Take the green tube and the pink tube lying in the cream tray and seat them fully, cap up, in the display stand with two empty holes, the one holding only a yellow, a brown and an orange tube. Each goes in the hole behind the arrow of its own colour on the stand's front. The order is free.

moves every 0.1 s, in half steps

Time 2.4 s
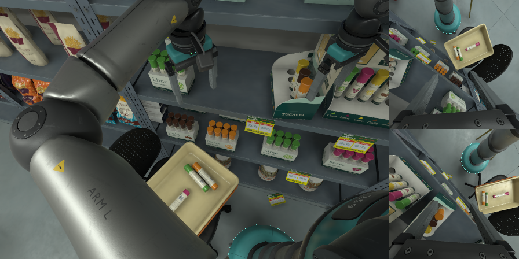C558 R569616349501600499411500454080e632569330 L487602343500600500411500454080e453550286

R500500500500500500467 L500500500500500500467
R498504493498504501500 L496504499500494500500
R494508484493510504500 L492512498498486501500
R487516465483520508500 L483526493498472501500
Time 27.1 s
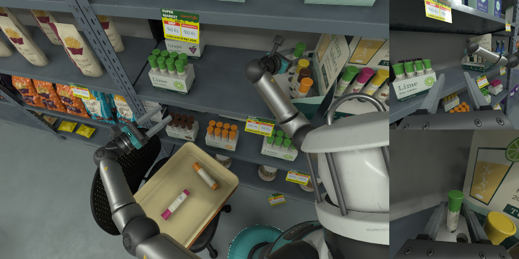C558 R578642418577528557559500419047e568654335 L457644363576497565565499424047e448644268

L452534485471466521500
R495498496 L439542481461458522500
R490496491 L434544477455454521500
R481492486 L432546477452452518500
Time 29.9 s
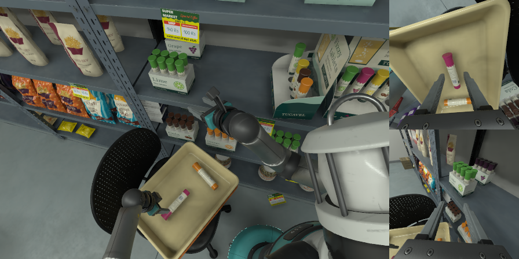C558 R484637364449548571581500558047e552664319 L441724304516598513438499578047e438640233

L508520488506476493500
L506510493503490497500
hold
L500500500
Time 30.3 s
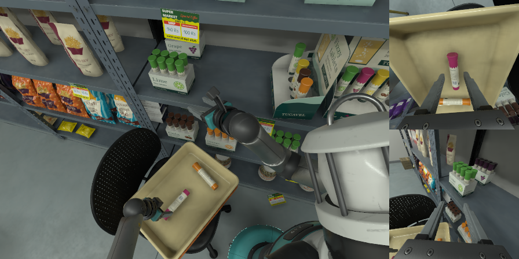C558 R484637364449548571581500558047e552664319 L442728302518596520426500567047e438641230

hold
hold
L503512503
L507528504
L510546507
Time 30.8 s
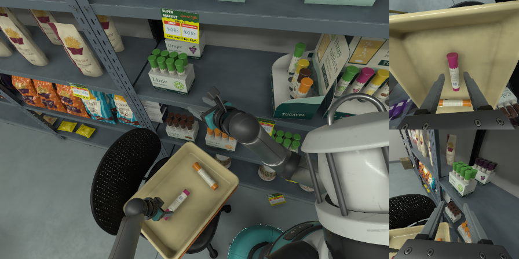C558 R484637364449548571581500558047e552664319 L443731303519596520426500568047e439642231

L512556510
L510550509
L508540508
R500500500 L505526505
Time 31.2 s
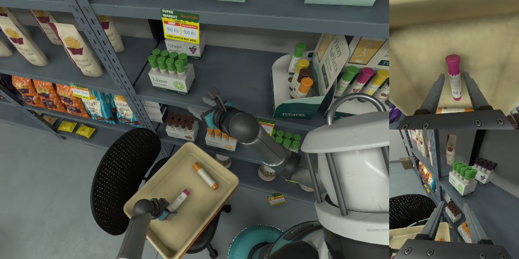C558 R484637364449548571581500558047e552664319 L445742304519596520426500568047e442649236

L503516503
hold
hold
L500500500
hold
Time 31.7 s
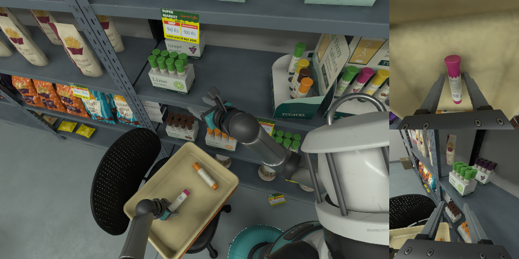C558 R484637364449548571581500558047e552664319 L446744305518596520426500568047e442650237

L500500500500500500494
hold
L500500500500500500494
hold
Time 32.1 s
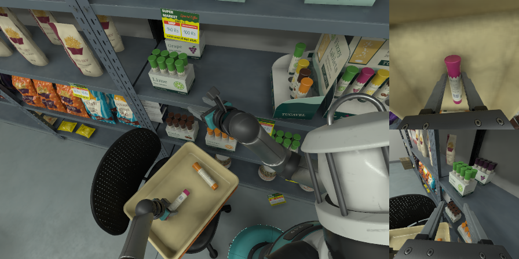C558 R484637364449548571581500558047e552664319 L446744305518596520426500568036e442650237

L500500500500500500494
hold
L500500500500500500494
hold
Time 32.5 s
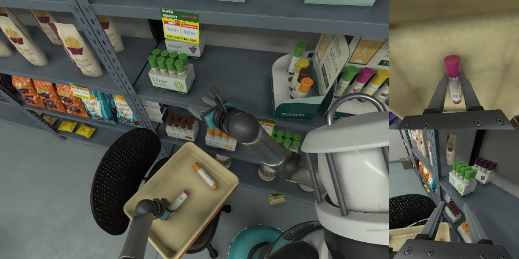C558 R484637364449548571581500558047e552664319 L446744305518596520426500568029e442650237

L500498500
L499486502
L499470502
L500448500
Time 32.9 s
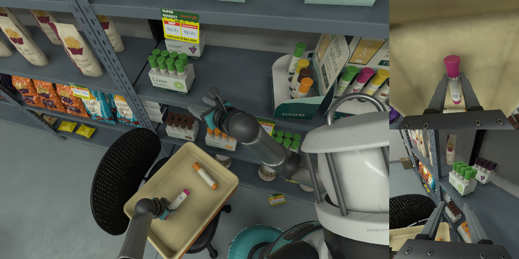C558 R484637364449548571581500558047e552664319 L446741305518596520426500568029e442648236

L498434499e480458482
L500442500e485466487
L500462500
L500480500
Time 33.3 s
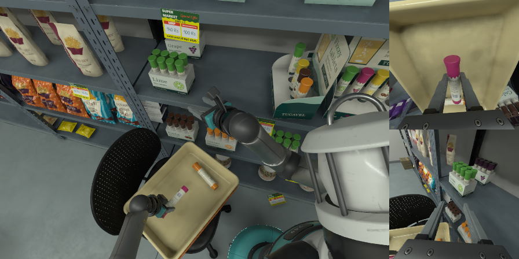C558 R484637364449548571581500558047e552664319 L446729305518596520426500568029e439642233

hold
hold
hold
L501496502499508502500
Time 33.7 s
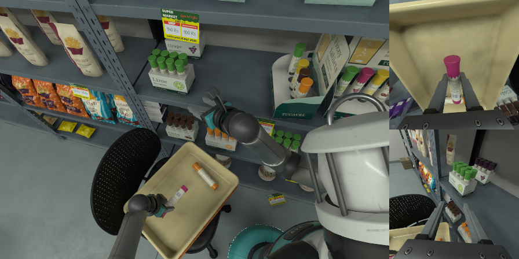C558 R484637364449548571581500558047e552664319 L446728305518596519427500568029e438641232

L502492509496516505500
L503484518495530509500
L504478524495542511500
L504474530496554515500
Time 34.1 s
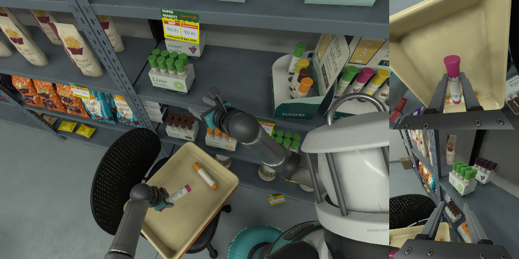C558 R484637364449548571581500558047e552664319 L446724309515598512447498585029e439642238

L504472537495562519500
L503470540499564520500
L503468540501562519500
L503468540503562519500
